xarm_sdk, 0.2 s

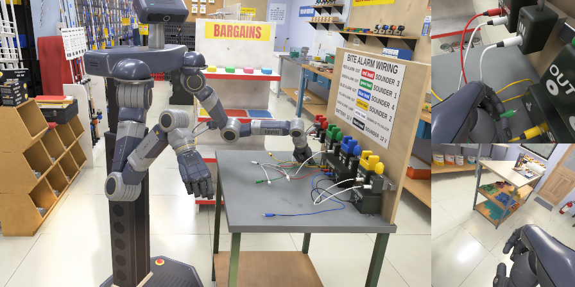R 423 -344 183, 19 18 -97, 70 -71 0, 8, tips 17 30 106, 18 63 108, 7 44 74, -10 40 66, -21 39 60. L 603 471 21, 57 0 -82, 44 -84 31, 1, tips 18 -35 107, 18 -56 109, 6 -45 62, -10 -44 55, -22 -42 50. Base. Camera 792 -1163 661, -37 87 -33, 91 41 5
right.set_servo_cartesian([422.7, -343.7, 183.5, 180.0, -15.1, 44.7])
right.set_gripper_position(73)
right.move_thumb(16.9, 30.2, 105.9)
right.move_index(17.6, 63.5, 107.9)
right.move_middle(6.6, 43.5, 73.6)
right.move_ring(-9.8, 40.3, 65.7)
right.move_little(-21.5, 38.7, 59.8)
left.set_servo_cartesian([602.8, 470.8, 21.0, 159.6, -28.4, 37.7])
left.set_gripper_position(6)
left.move_thumb(17.9, -35.0, 107.0)
left.move_index(18.4, -56.2, 108.5)
left.move_middle(6.2, -45.0, 61.8)
left.move_ring(-10.0, -43.7, 55.2)
left.move_little(-22.2, -41.9, 50.1)
base.move(0.0, 0.0, 0.0)

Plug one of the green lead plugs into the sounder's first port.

right.set_gripper_position(75)
right.move_thumb(16.8, 30.5, 105.8)
right.move_index(17.5, 63.2, 107.8)
right.move_middle(6.6, 43.3, 73.4)
right.move_ring(-9.8, 40.2, 65.7)
right.move_little(-20.8, 38.8, 59.1)
left.set_servo_cartesian([608.4, 474.4, 21.2, 159.5, -27.8, 36.2])
left.set_gripper_position(3)
left.move_thumb(18.1, -45.4, 100.9)
left.move_index(20.5, -46.1, 102.3)
left.move_middle(6.2, -45.1, 61.7)
left.move_ring(-10.2, -43.5, 55.4)
left.move_little(-21.8, -41.9, 50.0)
